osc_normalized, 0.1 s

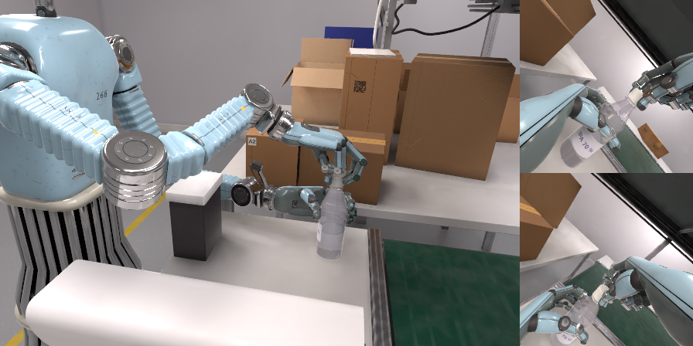R 651 66 197, 15 1 -99, 97 18 15, 22, tips 15 71 127, 26 112 128, 7 108 127, -9 61 61, -21 61 53. L 654 69 110, 48 -88 0, -88 -48 0, 62, tips 17 -43 128, 25 -122 128, 6 -122 128, -11 -123 123, -27 -119 106. Camera 658 -730 542, -20 90 -40, 97 23 2

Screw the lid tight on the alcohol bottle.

[0.000, 0.000, 0.000, -0.003, 0.006, -0.146, 0.87, 0.000, 0.000, 0.000, 0.000, 0.000, 0.000, 0.000, 0.000, 0.000, 0.000, 0.000, 0.000, 0.000, 0.000, 0.000, 0.000, 0.000, 0.000, -0.004, 0.003, -0.003, 0.14, 0.000, 0.000, 0.000, 0.000, 0.000, 0.000, 0.000, 0.000, 0.000, 0.000, 0.000, 0.000, 0.000, 0.000, 0.000]
